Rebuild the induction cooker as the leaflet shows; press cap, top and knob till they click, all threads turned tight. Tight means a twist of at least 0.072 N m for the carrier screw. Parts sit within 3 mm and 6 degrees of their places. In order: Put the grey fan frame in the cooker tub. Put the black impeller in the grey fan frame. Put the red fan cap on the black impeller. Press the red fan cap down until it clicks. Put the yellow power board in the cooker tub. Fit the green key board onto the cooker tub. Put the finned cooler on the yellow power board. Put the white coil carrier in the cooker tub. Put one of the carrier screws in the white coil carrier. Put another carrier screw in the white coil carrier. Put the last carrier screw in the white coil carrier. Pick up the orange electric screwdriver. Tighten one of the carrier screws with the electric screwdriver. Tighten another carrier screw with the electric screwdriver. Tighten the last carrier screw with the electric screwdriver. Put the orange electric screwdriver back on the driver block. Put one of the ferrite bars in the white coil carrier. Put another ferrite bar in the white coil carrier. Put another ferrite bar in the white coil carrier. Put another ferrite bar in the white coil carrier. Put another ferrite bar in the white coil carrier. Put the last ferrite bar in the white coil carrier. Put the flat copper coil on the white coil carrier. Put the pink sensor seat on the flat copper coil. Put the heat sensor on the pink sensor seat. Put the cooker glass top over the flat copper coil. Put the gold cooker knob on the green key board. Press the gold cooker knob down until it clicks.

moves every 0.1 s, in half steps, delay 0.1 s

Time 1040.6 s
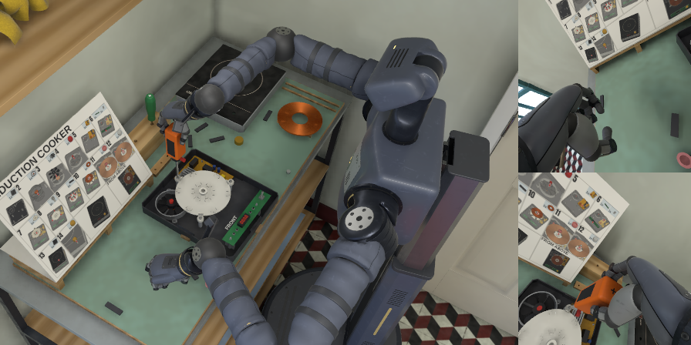C552 R468794510500600500417500556035t517520624i524570625m506571625r490543556l478542551e538752561 L472821415500600500598500481014t518474607i517433608m506456574r490460566l479461559e535762340

hold
hold
hold
hold
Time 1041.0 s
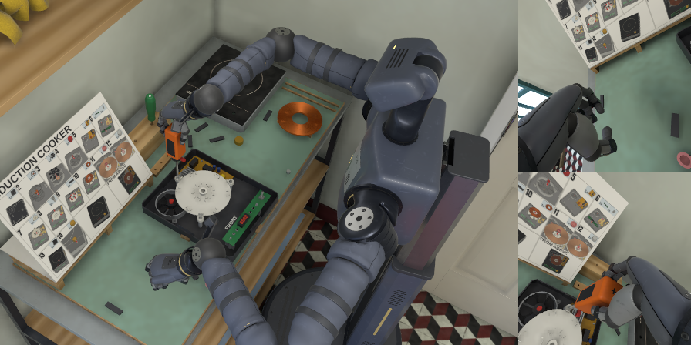C552 R468794511500600500418500557035t516520624i524570625m506571625r490543556l478542551e538752561 L472821415500600500598500481014t518474607i517433608m506456574r490460566l479461559e535762340

hold
R500510500
hold
hold
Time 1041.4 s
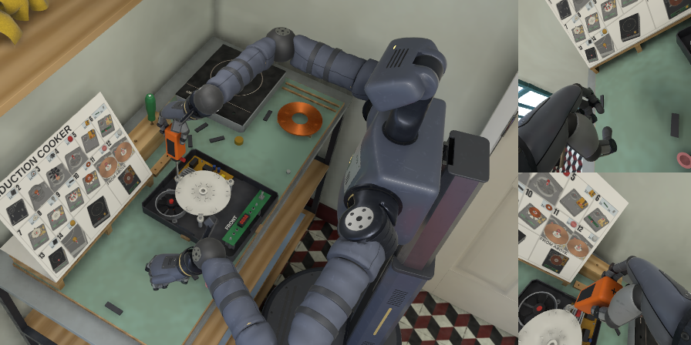C552 R468795511500600500418500557035t516520624i524570625m506571625r490543556l478542551e538752561 L472821415500600500598500481014t518474607i517433608m506456574r490460566l479461559e535762340

hold
hold
hold
hold
